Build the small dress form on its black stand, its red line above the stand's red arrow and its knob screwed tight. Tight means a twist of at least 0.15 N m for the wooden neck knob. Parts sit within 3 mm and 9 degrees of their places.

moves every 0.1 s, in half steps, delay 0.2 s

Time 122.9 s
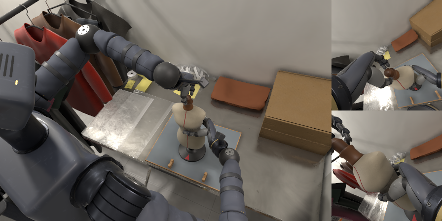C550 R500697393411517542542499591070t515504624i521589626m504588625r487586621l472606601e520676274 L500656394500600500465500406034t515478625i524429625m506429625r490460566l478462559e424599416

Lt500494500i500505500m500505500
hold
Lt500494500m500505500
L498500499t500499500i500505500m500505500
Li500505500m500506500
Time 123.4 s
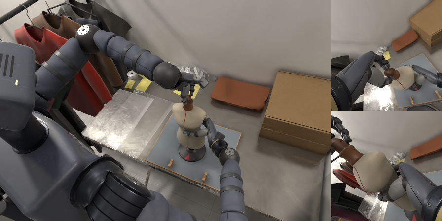C550 R500697393411517542542499591069t515504624i521589626m504588625r487587621l472606601e520676274 L500656394500600500465500406026t515474625i524433625m506433625r490460566l478462559e424599416

Lt500498499i500501500m500501499
Lt501486497i499503499m500504498r500500499l501499500
Lt503475492i499507497m500508496r500500497l501499498
Lt503469489i498513496m499513495
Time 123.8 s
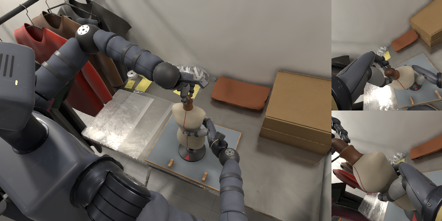C550 R500697393411517542542499591070t515504624i521589626m504588625r487587621l472606601e520676274 L500656394500600500465500406024t515475625i524435626m506435626r490460566l478462559e424599416

Lt503472489i498514495m499513494r500500497l501500497
L500500500500504500500m499514494r500500497
L500500500500512500500l500500498
L498500499500538500500m500513495r500500497l500500498
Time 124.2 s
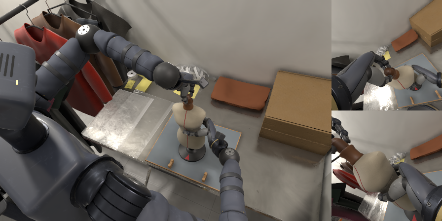C550 R500697393411517542542499591070t515504624i521589626m504588625r487587621l472606601e520676274 L500656394500600500465500406020t515470624i524435625m505436625r491460562l479461556e424599416

L497500501500576500500
L497500501498602499500t502473490r500500497l500499498e425512555
L497500501498612499500
L497500501498608499500e431524543
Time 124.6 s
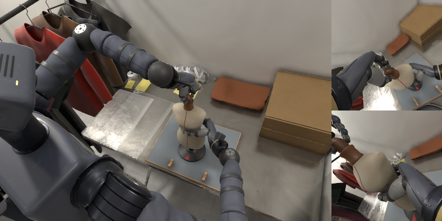C550 R500697393411517542542499591070t515504624i521589626m504588625r487587621l472606601e520676274 L500656394500600500432500427020t516470624i524435625m505436625r491460560l479461554e414601424

L500500500500598500500t501473490i498514496r499499499l500499498e446516529
Rt500519499i501489500 L503500499500592500500
L501500498498588499500
L500500500498584499500r500499499l500499499
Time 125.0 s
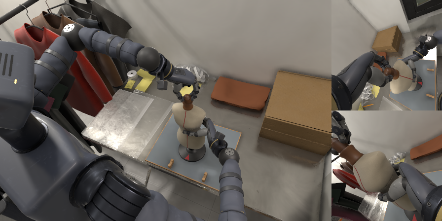C550 R500697393411517542542499591070t515504624i521589626m504588625r487587621l472606601e520676274 L500656394500600501400500493020t516470624i524435625m505436625r490460558l479459552e403605430

L499498502500586500500e520566498
L499500502500592500500
L500500500500598500500t500473490r500498499
L501500498502604501500
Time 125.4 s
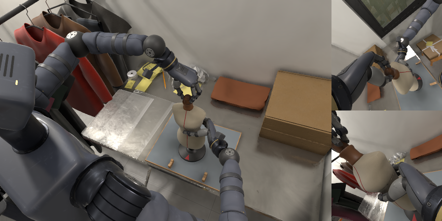C550 R500697393411517542542500591070t514504624i521589626m504588625r487587621l472606601e520676273 L500656394500600500416500554019t516470624i524435625m505436625r490459557l478458551e406618430

L501500498502606501500
L501498498500572500500
L501498498500530500500
hold
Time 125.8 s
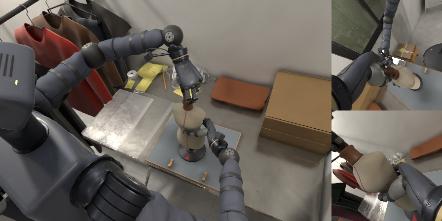C550 R500697393411517542542500591070t514504624i521589626m504588625r487587621l472606601e520676273 L500656394500600499473501596019t515470624i524435625m505436625r490457556l478458551e421622422

L495498503
hold
hold
hold
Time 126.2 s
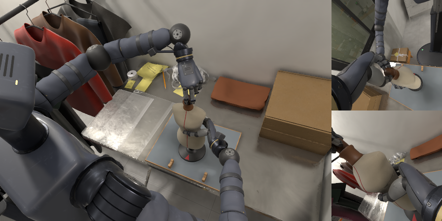C550 R500697393411517542542500591070t514504624i522589626m504588625r487587621l472606601e520676274 L500656394500600499478501598019t515470624i524435625m505436625r490457556l478458551e421622421

L500498500502500501500
hold
Rt502520499i499490500
hold
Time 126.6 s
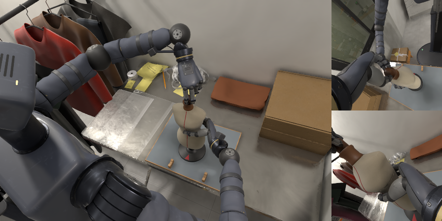C550 R500697393411517542542500591070t514504624i522589626m504588625r487587621l472606601e520676274 L500656394500600499478501598019t515470624i524435625m505436625r490457556l478458551e421622421

hold
L500496500502498501500t500485495i499508497m500507497
L498496499502492501500t500499500i500501500m500501500
L498496499500484500500t500501500i500499500m500499500
L498496499500470500500t500502500i500497500m500497500
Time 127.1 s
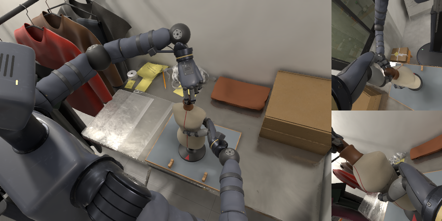C550 R500697393411517542542499591070t515504624i521589626m504588625r487587621l472606601e520676274 L500656394500600500476500597021t515471624i524435625m505436625r490457556l478458551e421622421

L498498499502438501500t500502500i500496500m500496500e449492534
L498500499502408501500t500506500i500493500m500494500r500501502l500501501
L498498499501400498500i499495500r500502504l500502504
L498498499499404497500t501504500i499498500m501497500r500501503l501503504e445458526
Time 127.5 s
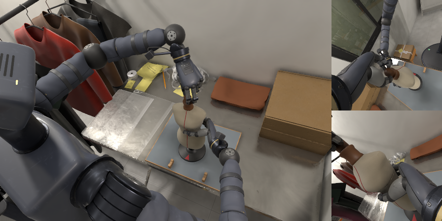C550 R500697393411517542542499591070t515504624i521589626m504588625r487587621l472606601e520676274 L500656394499600501438499578029t514475625i524431625m505431625r490457556l478458551e411620428

L501500498498410499500r500501506l501501505
L501500498498412499500r500501505
L501498498500414500500r500500504l500500502e499466497
L498498499500410500500r500500502l500500502
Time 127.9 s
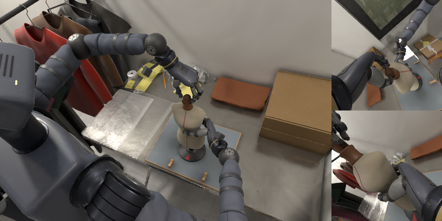C550 R500697393411517542542499591070t515504624i521589626m504588625r487587621l472606601e520676273 L500656394500600500405500530035t515479625i524429625m506428626r490459561l479461556e403611431

L500500500500406500500r500500502
L501500498500400500500l500500502
L503500499500392500500
L503500499500388500500r500500501e579474446
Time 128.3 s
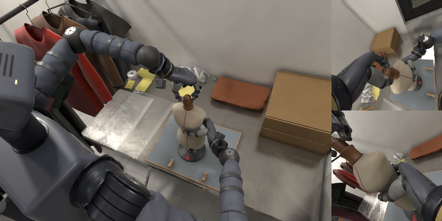C550 R500697393411517542542499591070t515504624i521589626m504588625r487587621l472606601e520676274 L499656394500600500406500465035t515479625i524429625m506428625r490459565l478460558e409605427

L502498501502390501500
L500498500502422501500
L498500499499464502500
L497500501499490502500
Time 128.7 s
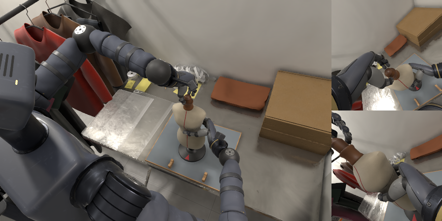C550 R500697393411517542542499591070t515504624i521589626m504588625r487587621l472606601e520676274 L500656394501600500457500410035t515479625i524429625m506428626r490460566l478461559e423602417

L496500501
hold
hold
hold
